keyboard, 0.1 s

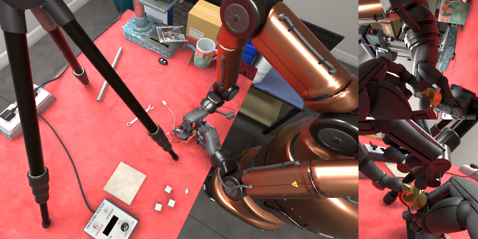R 81 651 227, -12 79 -60, -95 -28 -17, 0, tips 13 45 100, 19 35 103, 4 30 98, -8 37 47. L 102 603 222, -58 67 46, -2 55 -84, 6, tips 15 -26 91, 15 -53 92, 5 -36 62, -8 -34 55. Camera 1466, 6 91 41, 100 -6 0

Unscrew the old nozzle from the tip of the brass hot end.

L> x6 index 0 2 0
